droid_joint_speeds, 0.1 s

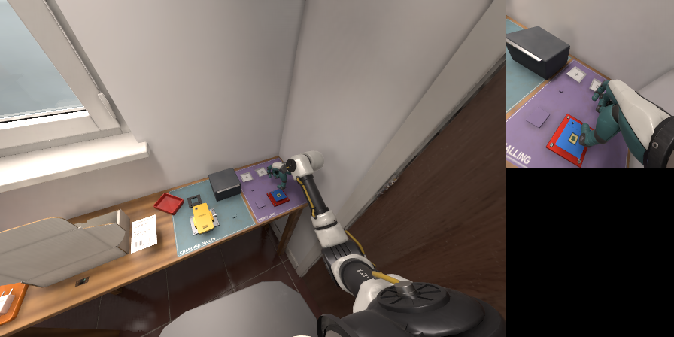R joints 22 23 98 41 -80 -1, 535 -288 57, -6 24 -97, 98 20 -1, 34, tips 15 13 110, 15 80 111, 6 43 74, -10 40 66, -21 39 60. Torso joints 306. Base. Camera 102 -31 647, 66 -23 -71, -32 -95 2

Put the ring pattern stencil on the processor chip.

[0.71, -0.32, -1.02, -0.20, 0.15, -0.30, 0.64, 0.000, 0.000, 0.000, 0.000, 0.000, 0.000, 0.000, 0.000, 0.000, 0.000, 0.000, 0.000, 0.000, 0.000, 0.000, 0.000, 0.000, 0.000, 0.00]
